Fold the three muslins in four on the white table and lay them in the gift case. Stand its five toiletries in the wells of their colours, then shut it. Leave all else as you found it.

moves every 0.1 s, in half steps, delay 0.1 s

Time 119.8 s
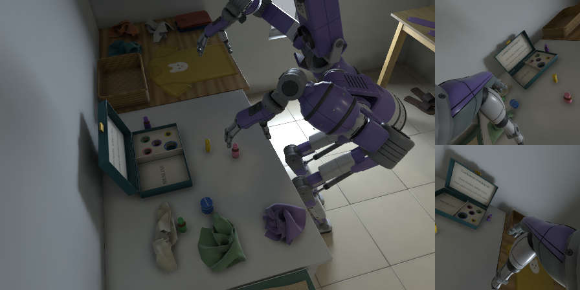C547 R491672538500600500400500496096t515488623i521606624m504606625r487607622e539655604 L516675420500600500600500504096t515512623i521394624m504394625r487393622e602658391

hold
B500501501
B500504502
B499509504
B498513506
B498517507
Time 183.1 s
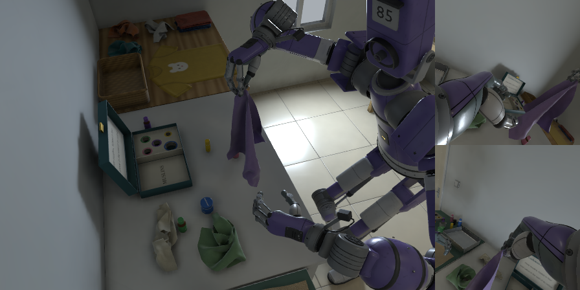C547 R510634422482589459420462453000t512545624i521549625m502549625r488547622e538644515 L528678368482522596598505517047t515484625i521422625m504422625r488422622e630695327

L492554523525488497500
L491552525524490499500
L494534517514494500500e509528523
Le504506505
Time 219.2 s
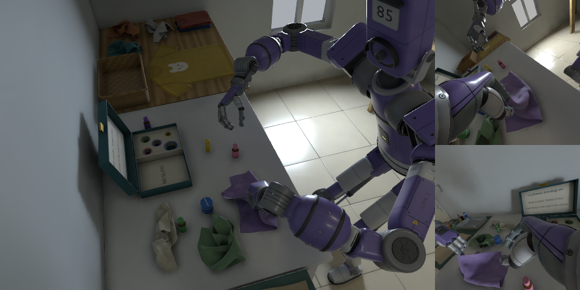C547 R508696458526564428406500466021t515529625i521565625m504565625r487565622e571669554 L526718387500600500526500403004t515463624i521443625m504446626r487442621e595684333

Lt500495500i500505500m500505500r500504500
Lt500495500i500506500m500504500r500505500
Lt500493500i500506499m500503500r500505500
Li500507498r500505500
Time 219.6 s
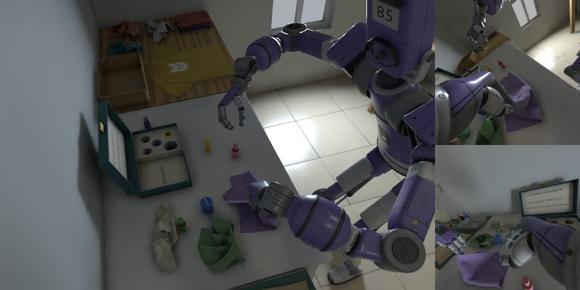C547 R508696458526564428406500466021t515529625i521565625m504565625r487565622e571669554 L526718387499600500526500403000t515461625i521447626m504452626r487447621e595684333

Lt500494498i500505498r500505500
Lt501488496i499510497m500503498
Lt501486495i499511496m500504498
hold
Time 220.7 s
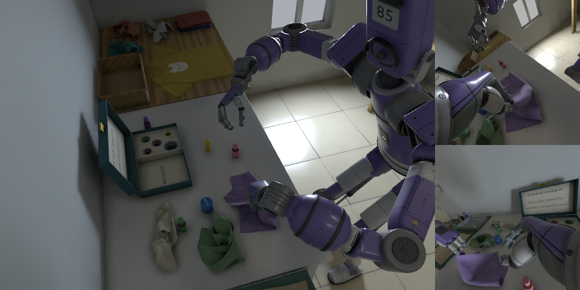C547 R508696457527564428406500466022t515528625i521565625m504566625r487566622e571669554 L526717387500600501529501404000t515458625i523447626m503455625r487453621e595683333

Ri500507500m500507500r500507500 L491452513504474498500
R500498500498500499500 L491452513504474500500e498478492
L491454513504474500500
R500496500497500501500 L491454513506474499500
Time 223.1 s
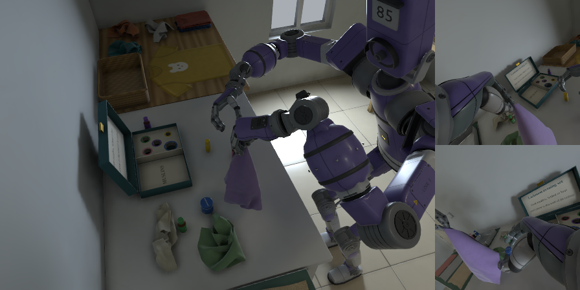C547 R503691453528537411405500470042t515519625i521575625m504575625r487576622e569675551 L510658398478595520597524490000t515458625i523447626m503454625r487453621e583659335

R489494484486504496500 L490448493502482508500
R489492481486504496500 L488448492502482508500
R490492479486504496500 L489446491502482508500
R490492479486504496500 L490444489502480508500
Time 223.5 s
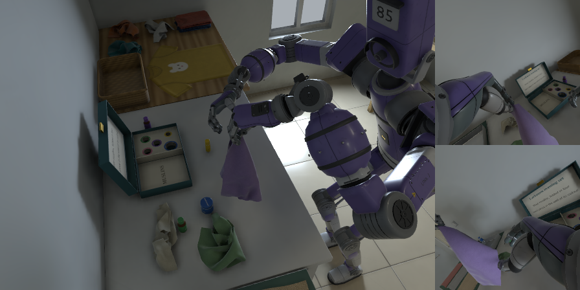C547 R500689449527526407404500472042t515519625i521575625m504575625r487576622e568679549 L507646396470594518595530504000t515458625i523448626m503454625r487453621e580653338

R490492482488502497500 L490450489500482507500
R494496487492502497500 L493468493500488504500
hold
L500500500
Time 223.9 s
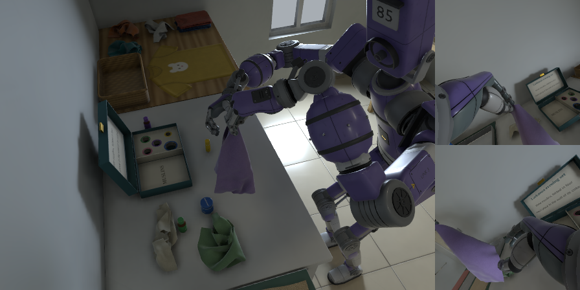C547 R499687445526517405403500474042t515519625i521575625m504575625r487576622e566683546 L505636394463592515592534516000t515458625i523448626m503454625r487453621e578647341

hold
hold
hold
hold
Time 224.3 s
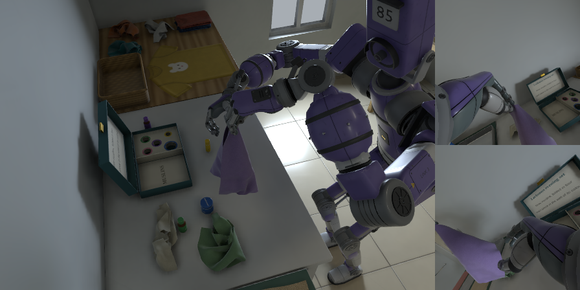C547 R499687445525517405403500474042t515519625i521575625m504575625r487576622e566683546 L505636394463592514592535517000t515458625i523448626m503454625r487453621e578647341

hold
hold
hold
hold
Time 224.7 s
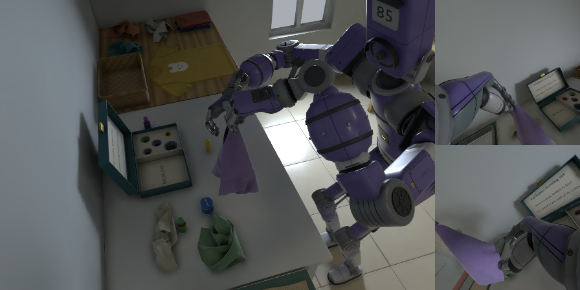C547 R499687445525517405403500474042t515519625i521575625m504575625r487576622e566683546 L505636394463592514592535516000t515458625i523448626m503454625r487453621e578647341

hold
hold
hold
hold
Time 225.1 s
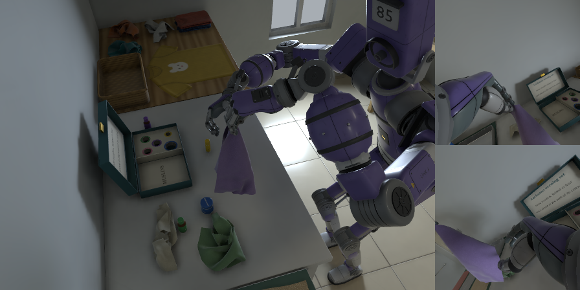C547 R499687445525517405403500474042t515519625i521575625m504575625r487576622e566683546 L505636394463592514592535516000t515458625i523448626m503454625r487453621e578647341

hold
hold
hold
hold
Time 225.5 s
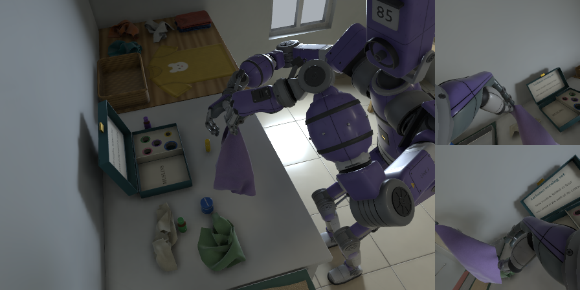C547 R499687445525517405403500474042t515519625i521575625m504575625r487576622e566683546 L505636394463592514592535516000t515458625i523448626m503454625r487453621e578647341

hold
hold
hold
hold
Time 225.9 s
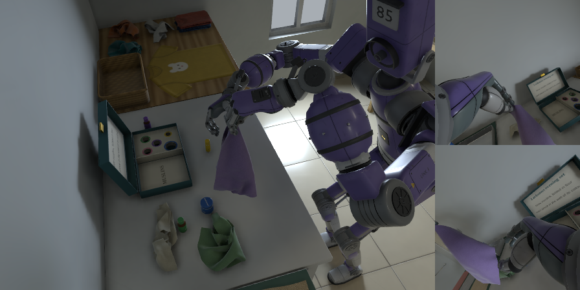C547 R499687445525517405403500474042t515519625i521575625m504575625r487576622e566683546 L505636394463592514592535516000t515458625i523448626m503454625r487453621e578647341

hold
hold
hold
hold
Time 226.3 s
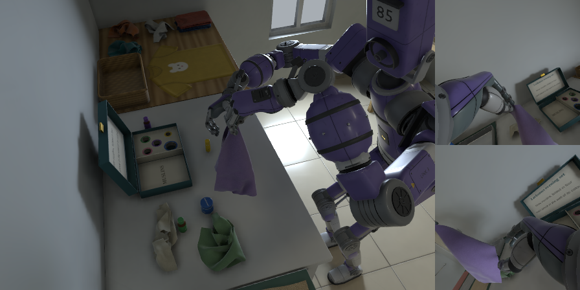C547 R499687445525517405403500474042t515519625i521575625m504575625r487576622e566683546 L505636394463592514592535516000t515458625i523448626m503454625r487453621e578647341

hold
hold
hold
hold
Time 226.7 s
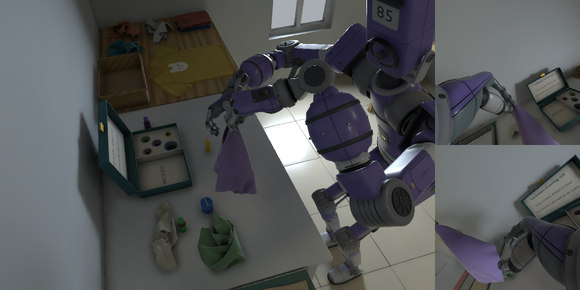C547 R499687445525517405403500474042t515519625i521575625m504575625r487576622e566683546 L505636394463592514592535516000t515458625i523448626m503454625r487453621e578647341

hold
hold
hold
hold
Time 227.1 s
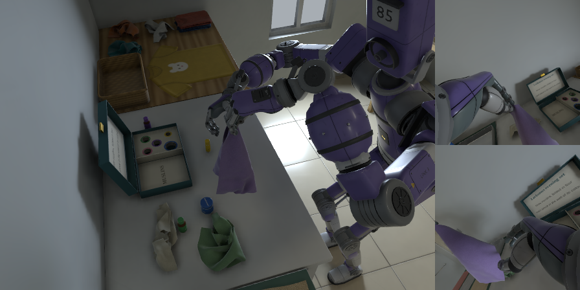C547 R499687445525517405403500474042t515519625i521575625m504575625r487576622e566683546 L505636394463592514592535516000t515458625i523448626m503454625r487453621e578647341

hold
hold
hold
hold
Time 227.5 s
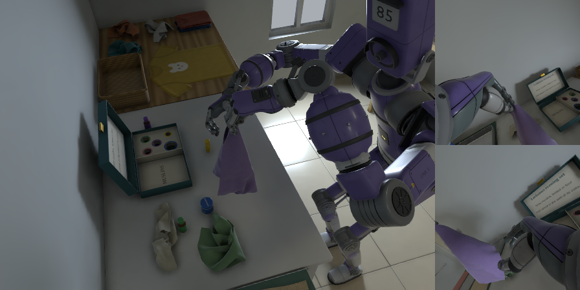C547 R499687445525517405403500474042t515519625i521575625m504575625r487576622e566683546 L505636394463592514592535516000t515458625i523448626m503454625r487453621e578647341

hold
hold
hold
hold
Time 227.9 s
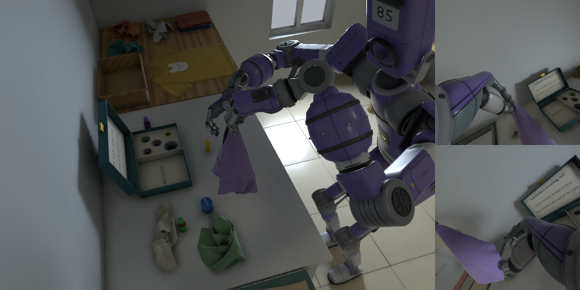C547 R499687445525517405403500474042t515519625i521575625m504575625r487576622e566683546 L505636394463592514592535516000t515458625i523448626m503454625r487453621e578647341

hold
hold
hold
hold
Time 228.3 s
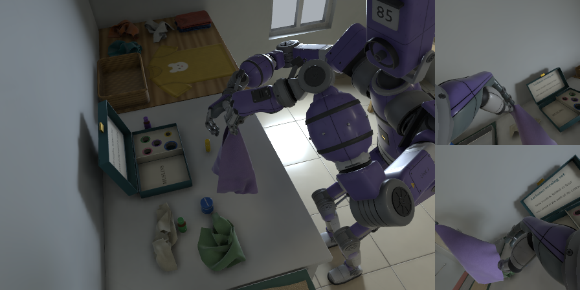C547 R499687445525517405403500474042t515519625i521575625m504575625r487576622e566683546 L505636394463592514592535516000t515458625i523448626m503454625r487453621e578647341

hold
hold
hold
hold
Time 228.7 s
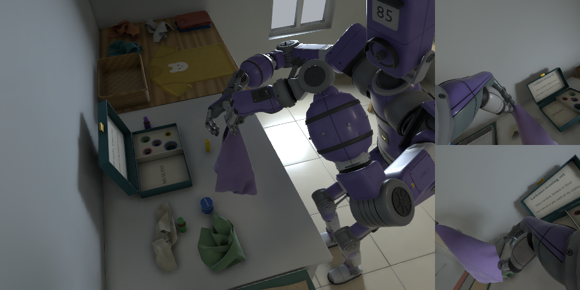C547 R499687445525517405403500474042t515519625i521575625m504575625r487576622e566683546 L505636394463592514592535516000t515458625i523448626m503454625r487453621e578647341

hold
hold
hold
hold
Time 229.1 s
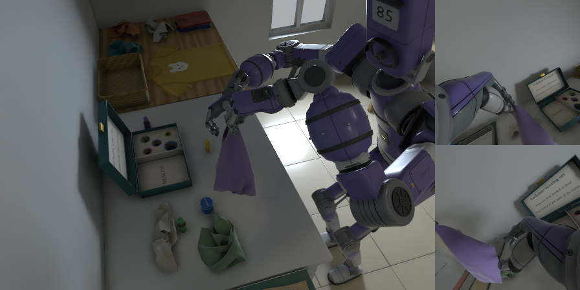C547 R499687445525517405403500474042t515519625i521575625m504575625r487576622e566683546 L505636394463592514592535516000t515458625i523448626m503454625r487453621e578647341

hold
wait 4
Rt500498500i499503501m500498499
Rt500490501i498512502m501484490r500492497
Rt500479501i496520501m501474474r501471479
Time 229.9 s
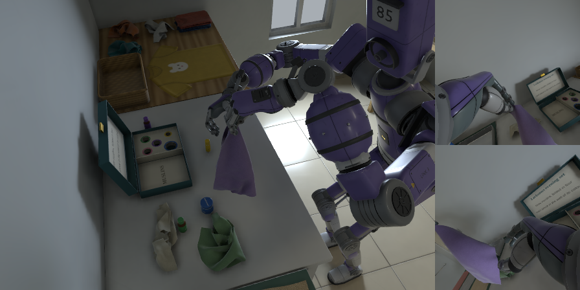C547 R499687445525517405403500474042t515518625i521576626m504575625r487576622e566683546 L505636394463592514592535516000t515458625i523448626m503454625r487453621e578647341

Rt500475499i495522498m502474460r502465459
Rt500480497i496518496m499487465r503477456
Ri498511497m501495481r501494469
Ri499504499m501498493r501500488
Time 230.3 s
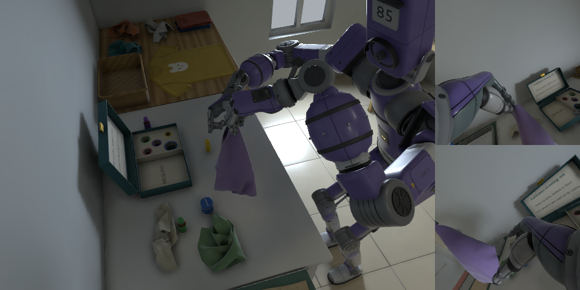C547 R499687445525517405403500474066t515492624i516601625m505544584r490539581e566683546 L505636394463592514592535516000t515458625i523448626m503454625r487453621e578647341

Rm501499495r500500495
Rr500501497
hold
hold
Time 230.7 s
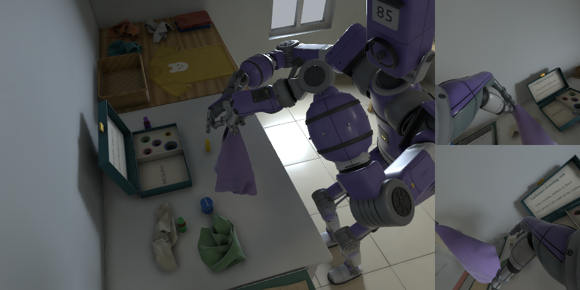C547 R499687445525517405403500474072t515488623i515605624m506543575r490540567e566683546 L505636394463592514592535516000t515458625i523448626m503454625r487453621e578647341

hold
hold
hold
hold
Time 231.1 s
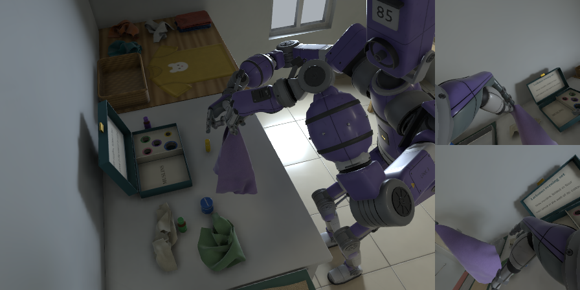C547 R499687445525517405403500474072t515487623i515605624m506543574r490541566e566683546 L505636394463592514592535516000t515458625i523448626m503454625r487453621e578647341

hold
R501504487494496498500t500503501i499492502 L502490497e504492498
R505510474486492496500t500509502i499486502 L503480492e505484496
R506512468485490493500t500511501i500485501 L502478489
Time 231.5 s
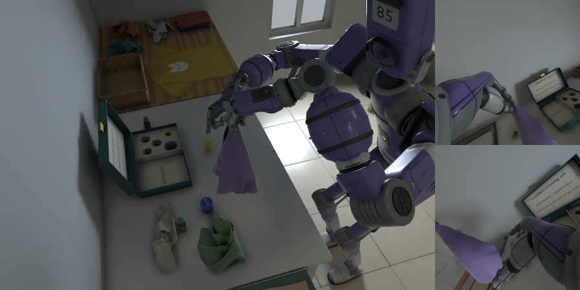C547 R499687444527515405404500473070t515488623i515603624m506543574r490541566e565685545 L505635394463592514592535516000t515458625i523448626m503454625r487453621e578646341

R506512468485490493500t500511501i500490500 L502476489
R508512469484492495500t500510500i500491500 L502476489
R508512469484492492500t500510500i500489500 L504476491
R506512468485492493500t500510500i500490500 L503478492
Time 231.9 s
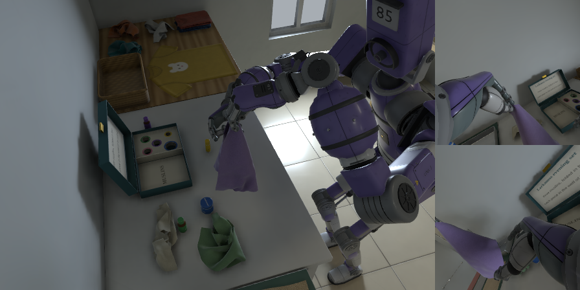C547 R500689437534503406406501466048t515502625i515586626m506543574r490541566e564694538 L506630391463592514592534517000t515458625i523448626m503454625r487453621e579643341

R505512470485492493500t500509500i500496500 L503478492
R505512470485490493500t500509500i500497500 L502478489
R506512468484490495500t500500499i500495499 L502476489
R506512468484492495500t500503499i501490498m500500498r500500498 L502478489
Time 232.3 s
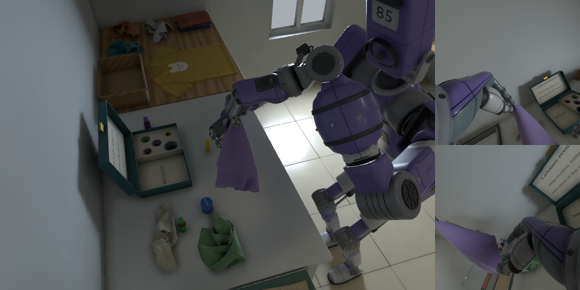C547 R502691430540490409409502459031t515514625i515577626m506543574r490541566e563702530 L506625389463592514592535516000t515458625i523448626m503454625r487453621e579641341

R508512469485492493500t500502500i501500500m500501500r500499500 L504478491
R508512469485492493500i500500501e506538449 L504478491
R506512468485492493500t500503500i499504501m500500501r500500501e509542442 L503476492
R506512468485492493500t500502500 L501478491
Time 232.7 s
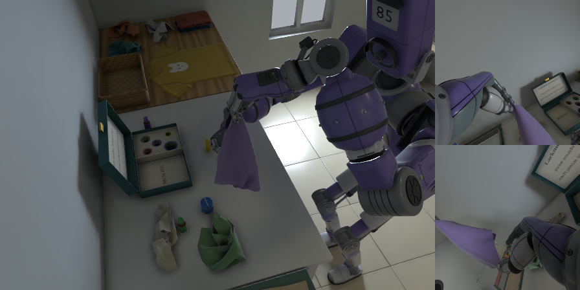C547 R504693424545478414412501453027t515517624i516573625m506544574r490540566e564710520 L507620387463592514592534516000t515458625i523448626m503454625r487453621e580638341

R507512467485490493500 L502478489
R507512467485490493500 L504478491
R507510471487492494500e509524446 L504480491
R504506483492496497500 L502486494
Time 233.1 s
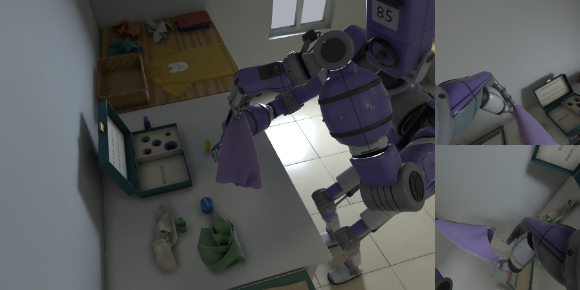C547 R505696417550466420415501447026t515519624i515575626m506543574r490540566e564716508 L507615385463592514592534516000t515458625i523448626m503454625r487453621e580635342

R502502494
hold
R500500500500500500500
hold
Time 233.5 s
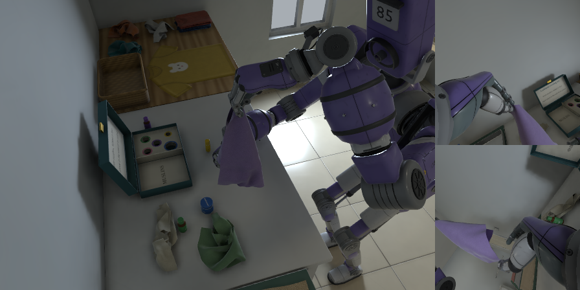C547 R506696414551463422416500446026t515519624i515575626m506543574r490540566e566718503 L508614384463592514592534516000t515458625i523448626m503454625r487453621e580634342

hold
hold
hold
hold
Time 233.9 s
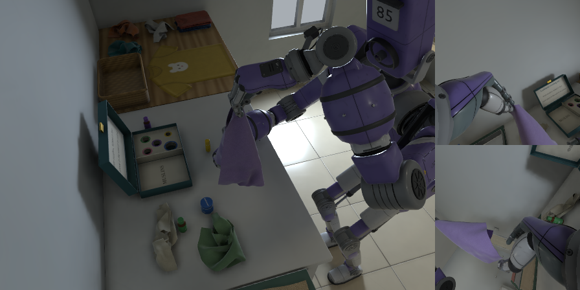C547 R506696414551462422416500446026t515519624i515575626m506543574r490540566e566718503 L508614384463592514592535516000t515458625i523448626m503454625r487453621e580634342

hold
hold
hold
hold
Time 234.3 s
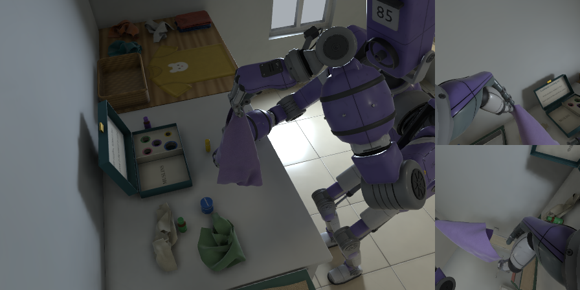C547 R506696414551462422416500446026t515519624i515575626m506543574r490540566e566718503 L508614384463592514592535516000t515458625i523448626m503454625r487453621e580634342

hold
hold
hold
hold
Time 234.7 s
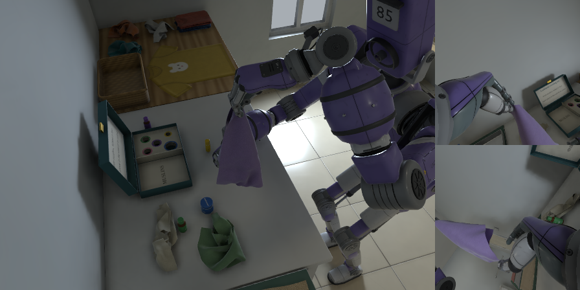C547 R506696414551462422416500446026t515519624i515575626m506543574r490540566e566718503 L508614384463592514592535517000t515458625i523448626m503454625r487453621e580634342

hold
hold
hold
hold
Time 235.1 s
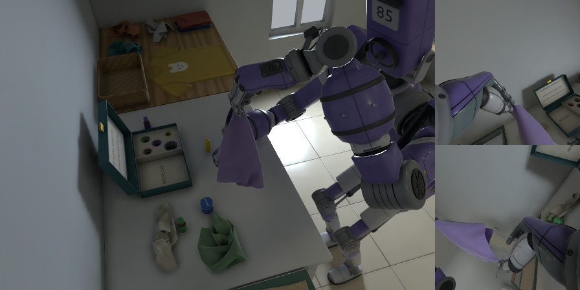C547 R506696414551462422416500446026t515519624i515575626m506543574r490540566e566718503 L508614384463592514592535517000t515458625i523448626m503454625r487453621e580634342

hold
hold
hold
hold
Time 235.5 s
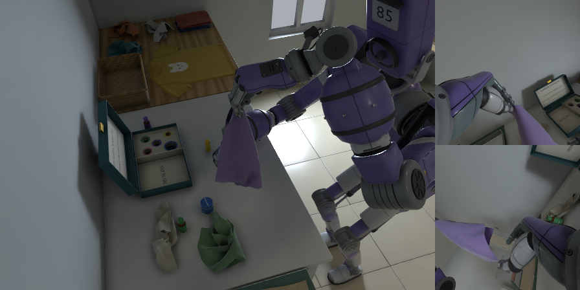C547 R506696414551462422416500446026t515519624i515575626m506543574r490540566e566718503 L508614384463592514592535517000t515458625i523448626m503454625r487453621e580634342

hold
hold
hold
hold
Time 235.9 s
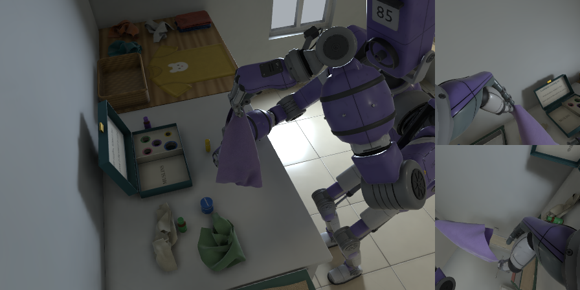C547 R506696414551462422416500446026t515519624i515575626m506543574r490540566e566718503 L508614384463592514592535517000t515458625i523448626m503454625r487453621e580634342

hold
hold
hold
hold
